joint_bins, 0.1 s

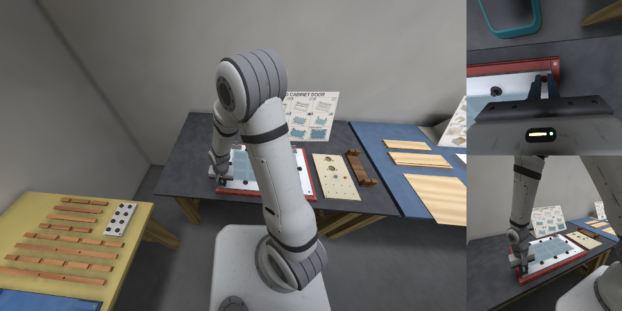R joints -34 30 131 0 19 38, 381 215 46, -1 0 -100, 7 100 0, 12. Torso joints 513. Base. Camera 0 152 738, 63 2 -78, 3 -100 0

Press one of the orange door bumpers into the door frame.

128 128 128 128 128 128 55 128 128 128 128
